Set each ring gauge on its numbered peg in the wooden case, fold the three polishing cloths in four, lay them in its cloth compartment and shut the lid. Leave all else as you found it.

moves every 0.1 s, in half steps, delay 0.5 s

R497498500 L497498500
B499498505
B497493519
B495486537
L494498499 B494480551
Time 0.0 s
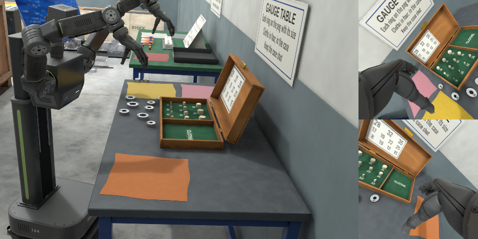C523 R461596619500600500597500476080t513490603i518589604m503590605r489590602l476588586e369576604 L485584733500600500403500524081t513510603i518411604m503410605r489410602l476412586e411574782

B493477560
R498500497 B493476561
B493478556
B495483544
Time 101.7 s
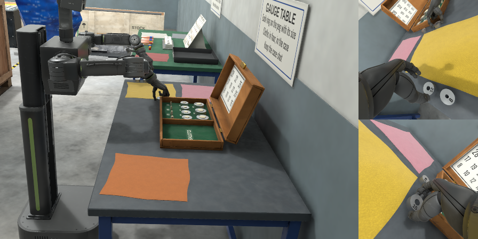C523 R486671728501600500599499513037t513514605i520564605m505564605r492534555l482533550e457609651 L460658811500600500416500554050t513492605i520429605m505430605r492466556l482467550e368617820

Rt502524493r499500498l501500498
Rt502525493i498487497m500488497r499500498l501500498
Rt502524493i498486497m500488496r500500498
Rr500500498l500500498
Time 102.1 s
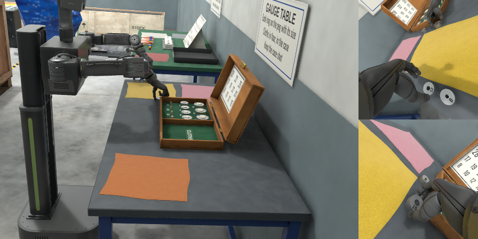C523 R486671728501600500599499513033t513515605i520561605m505561605r492534555l482533550e457609651 L460658810500600500416500554050t513492605i520429605m505430605r492466556l482467550e368617820

hold
Rr500500498l500500498
hold
R498488497
R498472497r500501498l500501499
R498446497e496454501
R499424496e493436501
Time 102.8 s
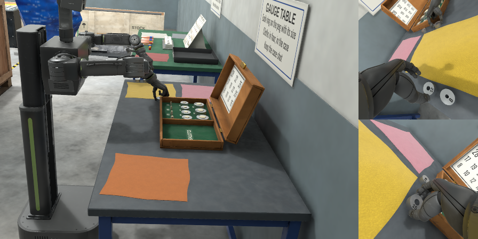C523 R486671728501600500599499513031t513517604i520561606m505560605r492534550l482533546e457609651 L460658811500600500416500554050t513492605i520429605m505430605r492466556l482467550e368617820

R502414483e488416492
R505418465r500501499l500501499e484410477
R513442439500506500500e485422458
R518468417500512503500e490448442
R523486403500514503500
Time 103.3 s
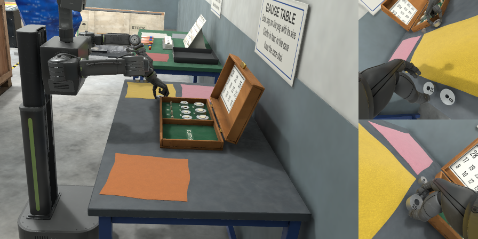C523 R486667728501600500599499513031t513517604i520561606m505560605r492535548l482534544e456606650 L460658810500600500416500554050t513492605i520429605m505430605r492466556l482467550e368617820

R523494400498512501500
R522498399500512500500e493488427
R522498399500512500500e485476430
R522498399500512500500e482476432
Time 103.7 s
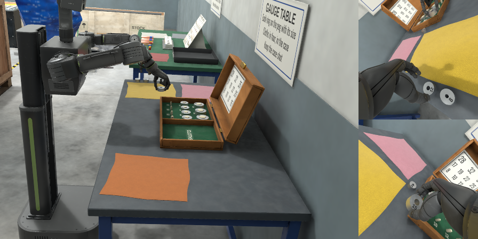C523 R487654723501600500599499513031t513517604i520561606m505560605r492536547l482535543e454591646 L460659811500600500416500554050t513492605i520429605m505430605r492466556l482467550e368617820

R520498400498512501500e482484432
R520498400498510501500e483496430
R522498399498510501500e481502431
R523498400500510500500e478504431
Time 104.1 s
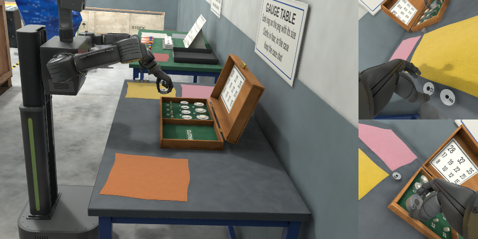C523 R492653706500600500600500505031t513517604i520561606m505560605r492536547l482535543e453587633 L460658810500600500416500554050t513492605i520429605m505430605r492466556l482467550e368617820

R522498399500512500500e477512429
R521498401500514500500e477516432
R520502403500514500500
R517520415
